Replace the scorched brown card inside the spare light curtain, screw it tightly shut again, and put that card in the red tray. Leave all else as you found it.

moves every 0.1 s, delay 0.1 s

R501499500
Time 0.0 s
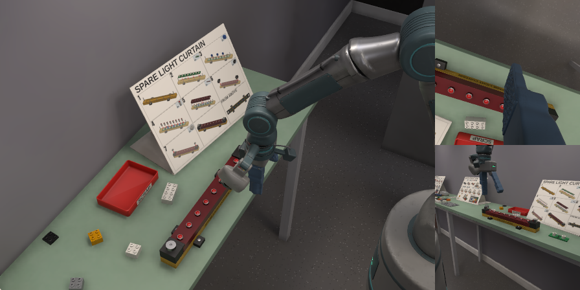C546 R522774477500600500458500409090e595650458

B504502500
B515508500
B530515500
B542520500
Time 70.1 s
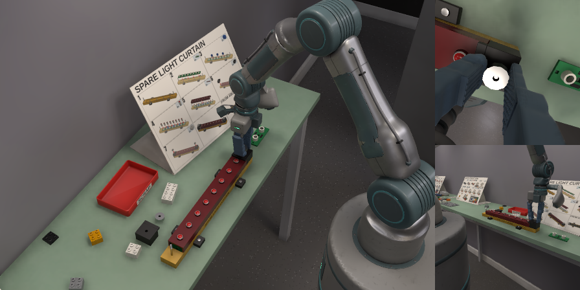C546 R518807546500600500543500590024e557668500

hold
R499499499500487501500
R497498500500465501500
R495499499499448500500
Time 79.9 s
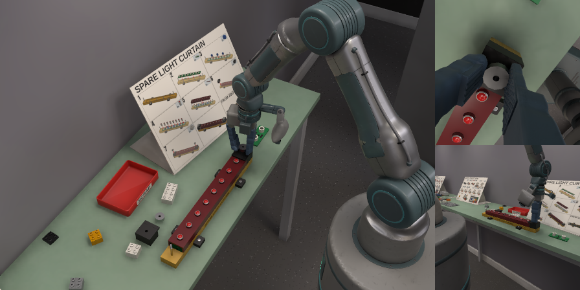C546 R520807543500600499598500482024e558666498

R500497502500465500500
R500499500
R500499499500498500500
hold
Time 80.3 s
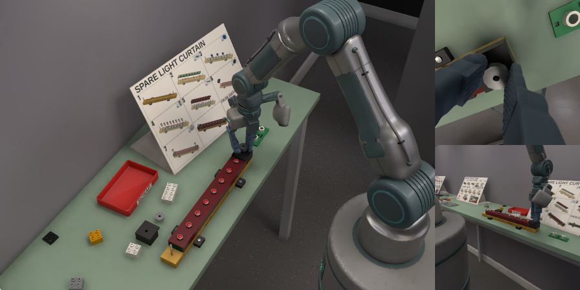C546 R520806544500600499594500534024e558666498

hold
R501490499
R501483499500502500500
R503484502500510500500
R506493506500520500500
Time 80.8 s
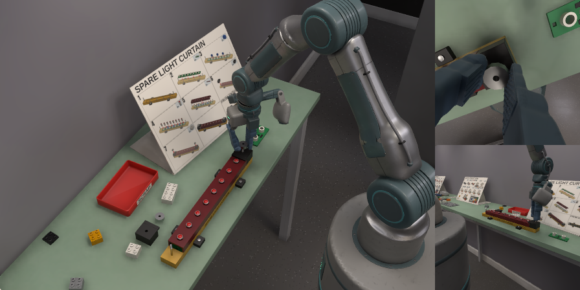C546 R520803544500600500594500533024e560664497

R508503510500529500500
R509511512500534500500
R509514512501536500500
R509515511501535500500
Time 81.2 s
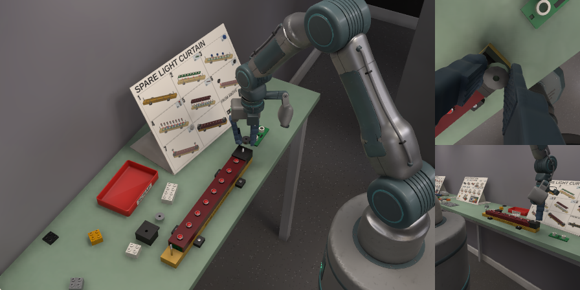C546 R523803548500600499600500496024e561665500

R508516508501529500500
R507518506500522500500
R504519503500513500500
R502520501
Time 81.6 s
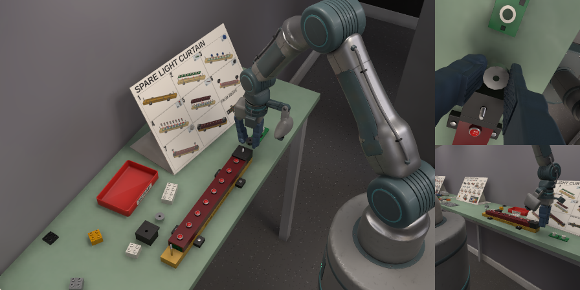C546 R526812553500600499588500452024e559671506

R500520499
R500518499500500500513
R500510499
hold
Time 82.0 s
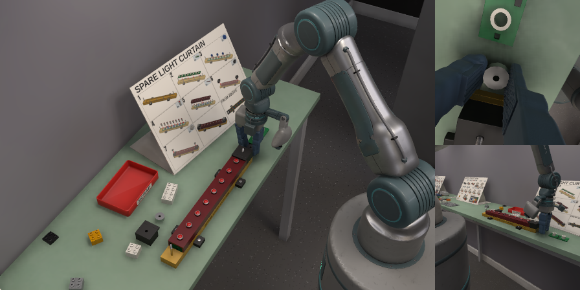C546 R526820553500600499587500450024e557676510

hold
hold
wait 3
R502494498
R503487497
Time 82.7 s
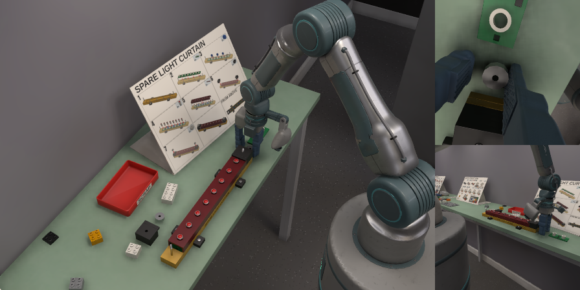C546 R526821553500600499587500450037e557676510

R503476497
R502466498
R501457499
R500454497500500500523
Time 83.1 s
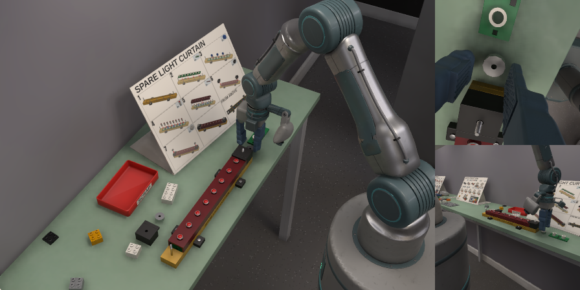C546 R527812553500600500587500450037e560670506

R497461487
R494474476
R491495469
R490512469
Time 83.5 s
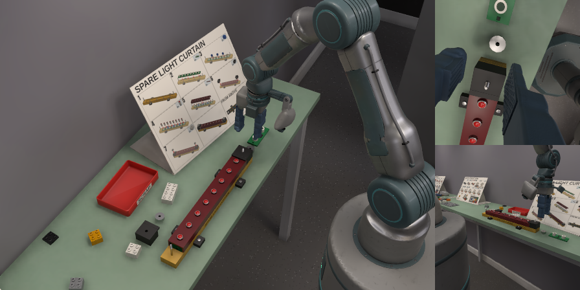C546 R526797548499600500587500450056e565661496

R493521478
R497520490
R501511497
R501503498
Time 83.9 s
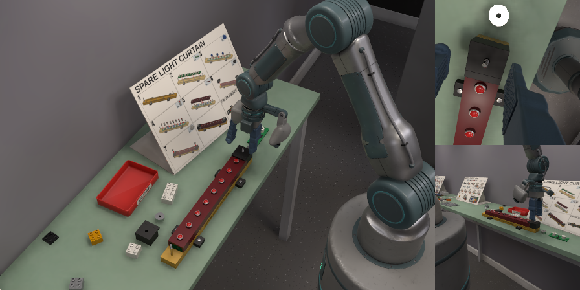C546 R523804540500600500587500450060e561663495

hold
hold
R501506500500499500500
R501514501
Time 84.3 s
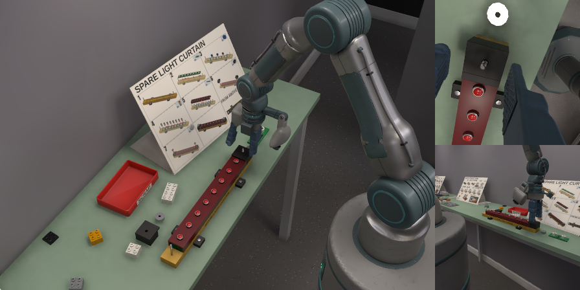C546 R523805539500600500587500450060e560663496

R501518500500499500500
R500516500
R499512499
R498508500
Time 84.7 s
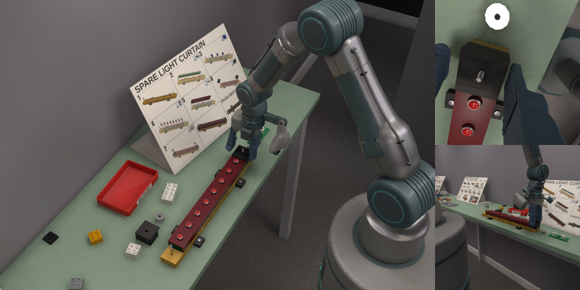C546 R523812540500600499587500452060e557667499

R498504500
hold
hold
R500498499501500500460
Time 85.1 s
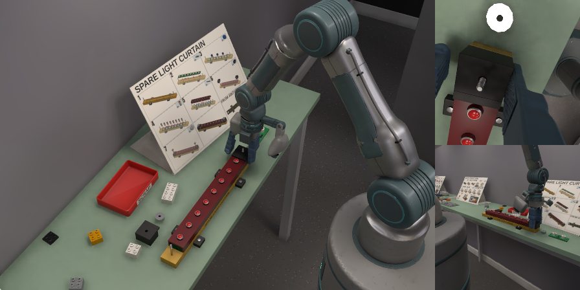C546 R522814540500600499587500451060e556669501

R500498499501500500460
R500498499500500500460
R501499499500500500460
R501499499500500500490
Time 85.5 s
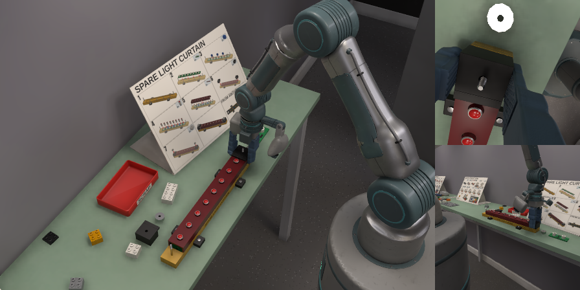C546 R522814540500600500587500451047e556669500

R501499498500500500490
R501497498500500500490
R501491498
R500483499
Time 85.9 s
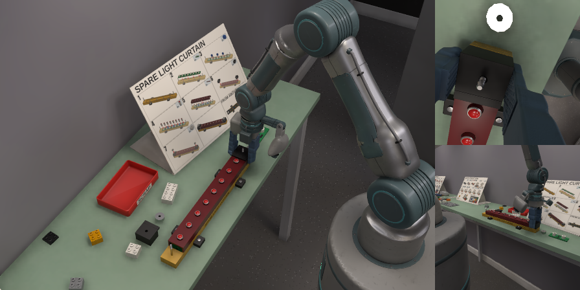C546 R522814540500600500587500451047e556669500

R500478499
R500477499
R501479499
R501483499
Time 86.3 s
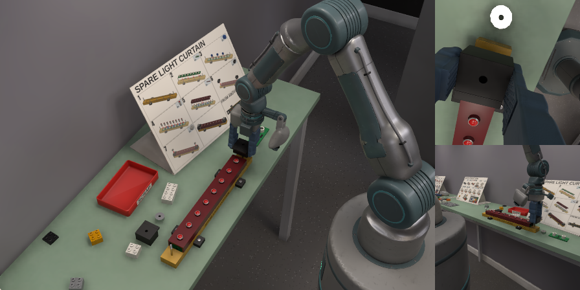C546 R522805540500600500587500452047e559664497

R500489499
hold
hold
hold
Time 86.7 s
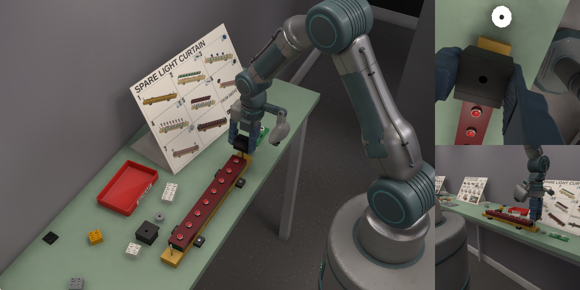C546 R522802540500600500587500451047e561662495

R493494495
R485492489
R472497483
R463506478
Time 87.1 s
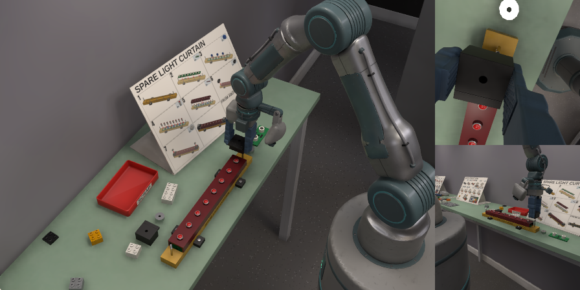C546 R516801537500600500587500451047e558662492

R458511475
R458512475500501501500
R459511475500501501500
R460511476
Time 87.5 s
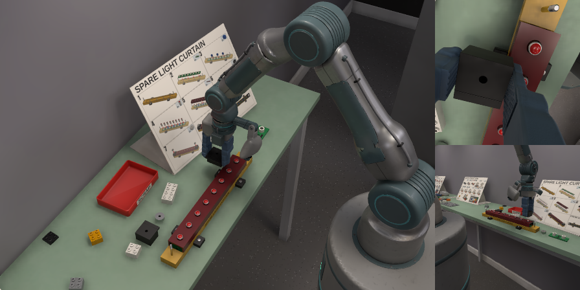C546 R498806527501600500587500451047e547668489

R466512479
R474513484
R485516491
R494519496
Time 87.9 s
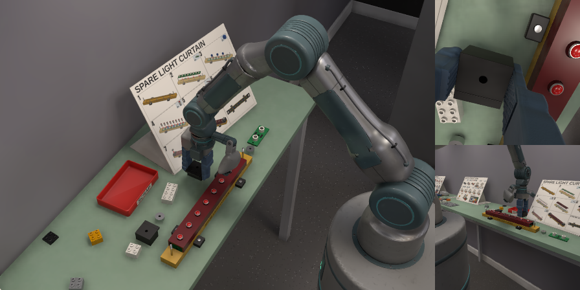C546 R487812520501600500587500451047e538674487

R499519499
R501517499500500500513
R501510499
hold
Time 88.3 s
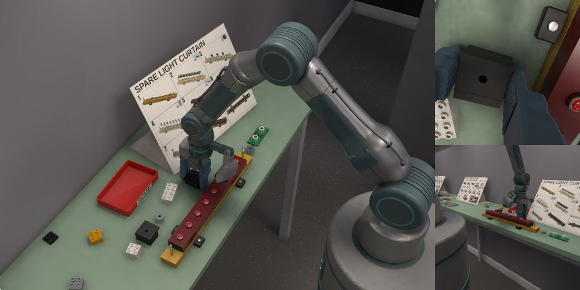C546 R486820520501600500587499451060e535678488

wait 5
R501499500
hold
hold
hold
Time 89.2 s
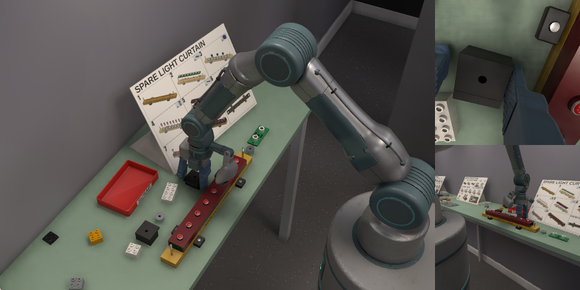C546 R486820520501600500587499451060e535678489

R502492499
R504484497
R506471493
R508465486
R513469473
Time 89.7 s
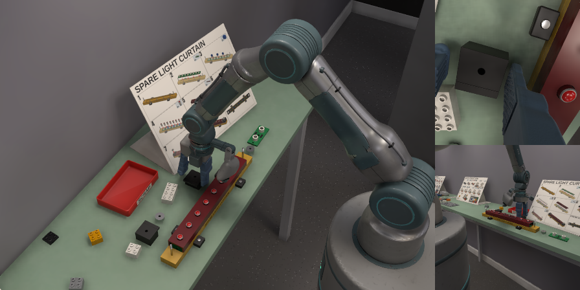C546 R487814519500600500587500451060e538674486

R519479460500500500500
R522486454
R521489457
R515500470
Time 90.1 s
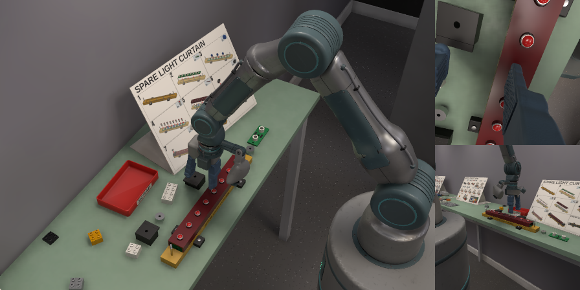C546 R494804505500600500587500451060e546663477

R508510483
R503511494
hold
hold
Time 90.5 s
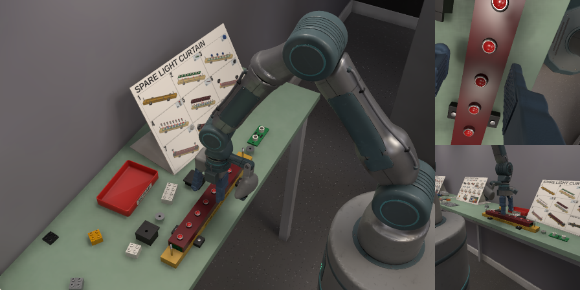C546 R498806496500600500587500451060e546662473

hold
R501509500
R500519500
R499521501500499500500
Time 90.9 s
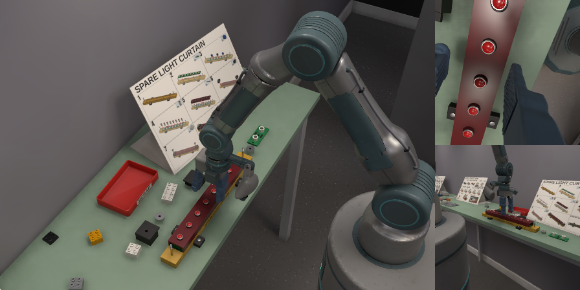C546 R498809496500600500587500451060e543664474

R498514501
R499507501
hold
hold
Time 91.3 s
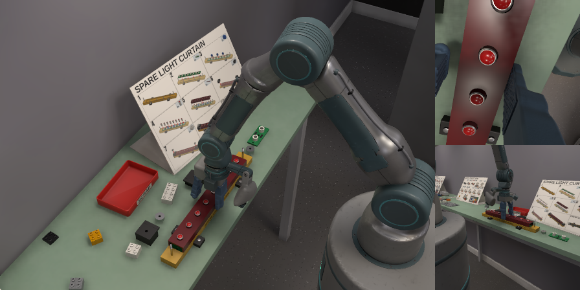C546 R497814497500600500587500451060e541667476

R501499499500500501460
R501499499500500500460
R501498500500500500460
R501498500500500500460
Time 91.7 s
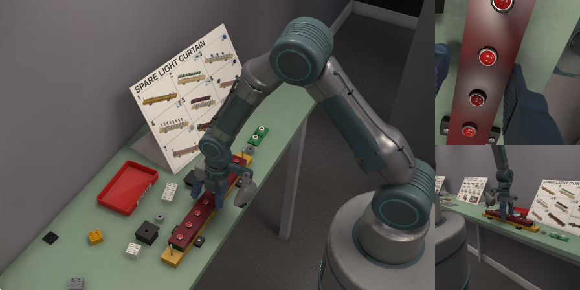C546 R497814497500600500587500451048e541667476

R501499500500500500490
R501499499500500500490
R500497499500500501490
R501490499
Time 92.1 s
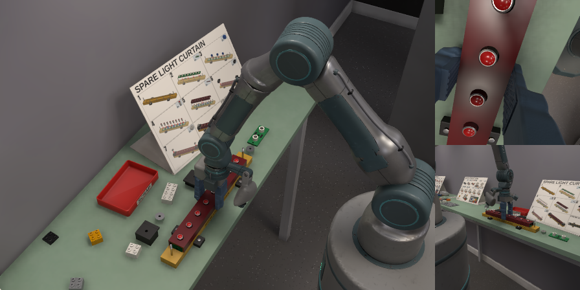C546 R497814497500600500587500451047e540667476

R501482500
R501478500500500500500
R501480500
R500488500
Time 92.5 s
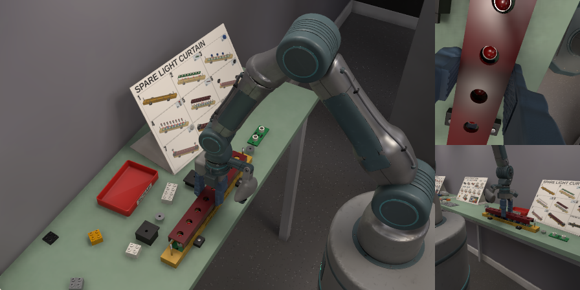C546 R497809497500600500587500451047e544663474

hold
hold
R501498499
R500496499
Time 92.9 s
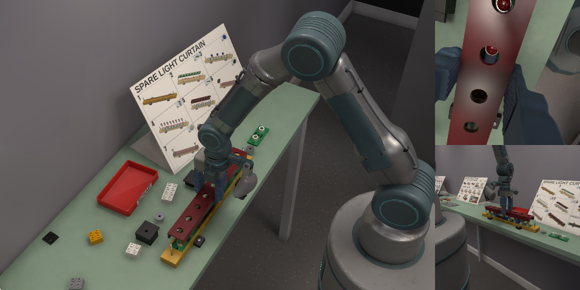C546 R497806497500600500587500452047e546662474

R496488496500503500500
R489480491500506500500
R477483482500512500500
R467493475500517500500
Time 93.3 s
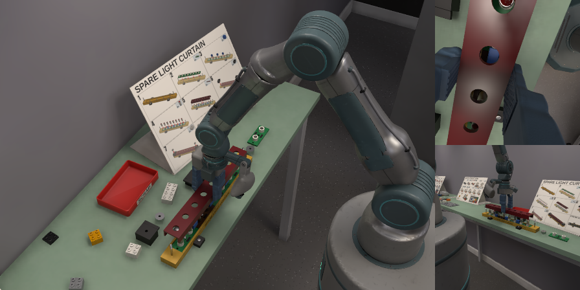C546 R495802495500600500585500448047e547660471

R460499471500519500500
R459499470500519501500
R461498470500520501500
R461498471500520501500
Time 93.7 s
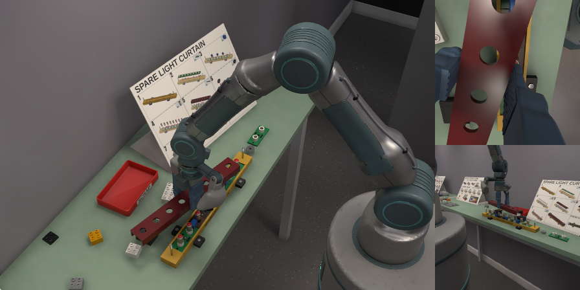C546 R477801482501600500566500425047e538665464

R461499471500520501500
R460499471500519501500
R461499471500519501500
R461498471500520501500
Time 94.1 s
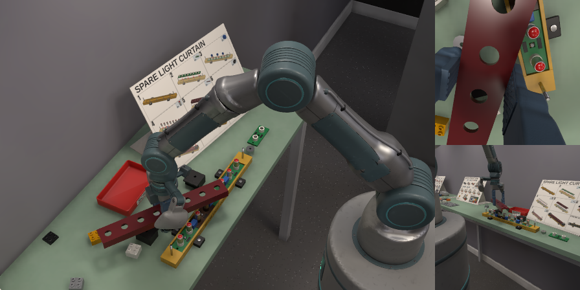C546 R461801470501600500542500409047e529673457

R461498471500520501500
R460498471500520502500
R460499471500519502500
R461499472500519501500
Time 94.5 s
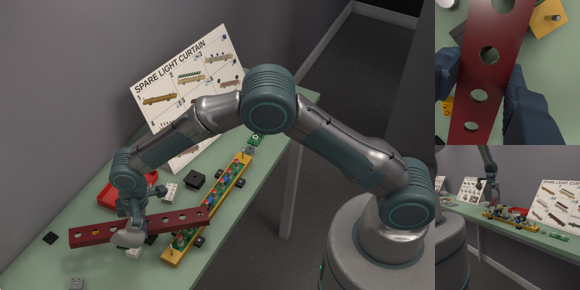C546 R444801458501600501513500401047e521682451

R461499472499520501500
R462499472499519501500
R469505477500516501500
R478511483500512501500
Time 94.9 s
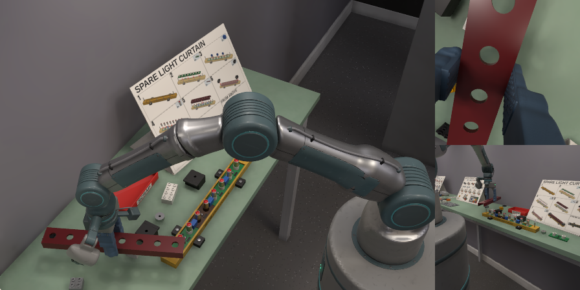C546 R429801447501600500488500401047e514692446

R488518491500507502500
R495521496
R499524499
R501524500500500500500
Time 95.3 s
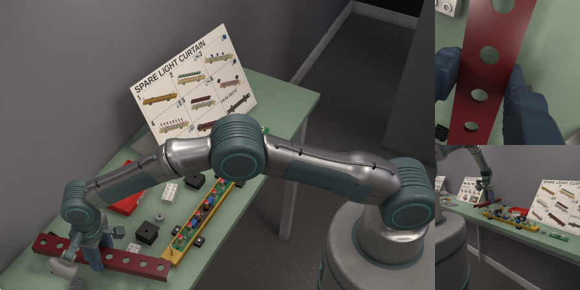C546 R422809442500600500477500403047e509702444

R501523501
R501519501500500500513
R502511501
R502503500
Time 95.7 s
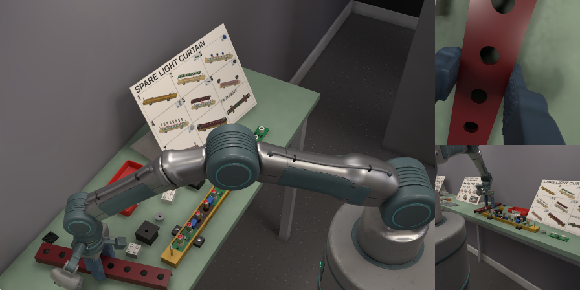C546 R422820442501600500477500403047e506710444

hold
hold
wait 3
R502498501
R502498502
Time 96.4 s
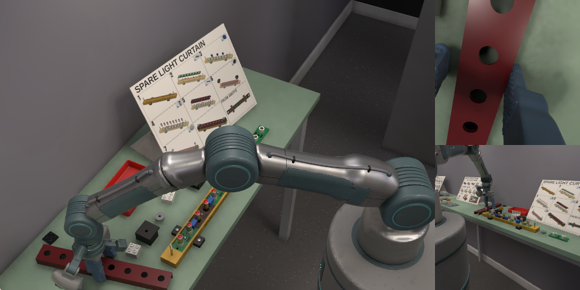C546 R422820442501600500477500403060e506710443

hold
hold
hold
R501491499
R501482497
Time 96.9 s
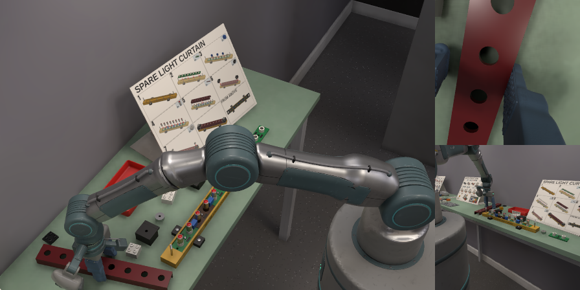C546 R422819442501600500477500403060e507709444

R501468498
R502457500
R504449502
R508449504500499500466
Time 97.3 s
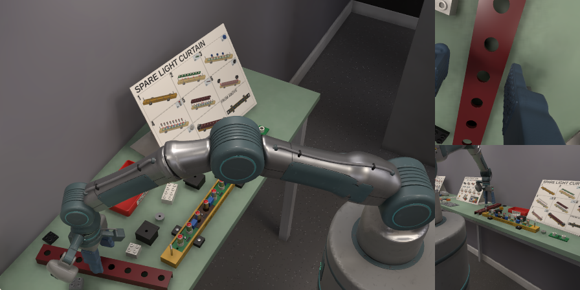C546 R422804442500600500477500403060e510700443

R515463509500493500500
R523481515500486500500
R530497520500482499500
R534502522500481499500
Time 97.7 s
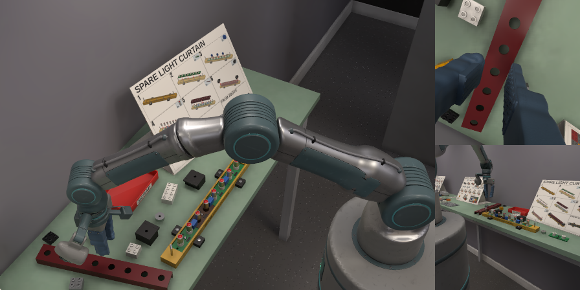C546 R430794447500600500493500400026e517687446

R535505522500481500500
R535505522500481500500
R535505523500482499500
R535505523500481499500
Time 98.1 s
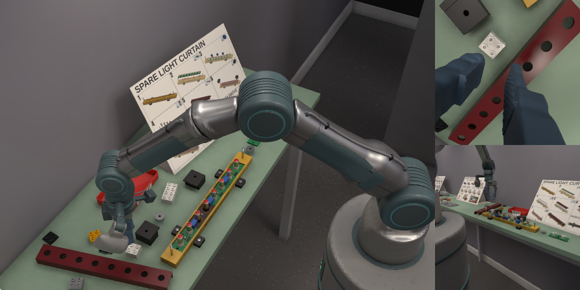C546 R442797455500600500517500402026e522680450

R535505522500481499500
R535505522500481500500
R535505522500482500500
R535505522500481499500
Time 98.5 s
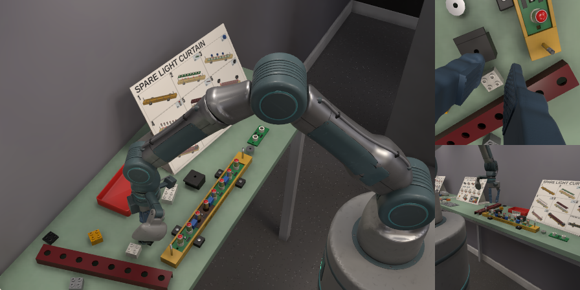C546 R456799464499600500544500410026e529673455

R535505522500481499500
R535505523500481500500
R535505523500481500500
R534504523500482499500
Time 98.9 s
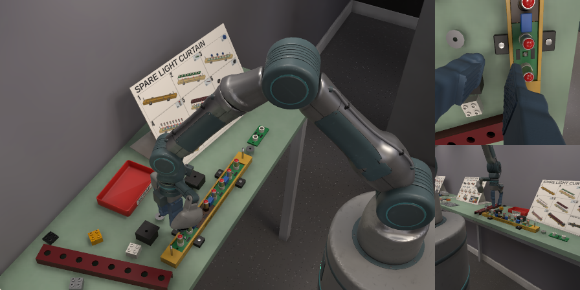C546 R472802475499600499569500428026e536667461

R534505522501482499500
R532505520501482500500
R527504516500486500500
R519502511500491499500
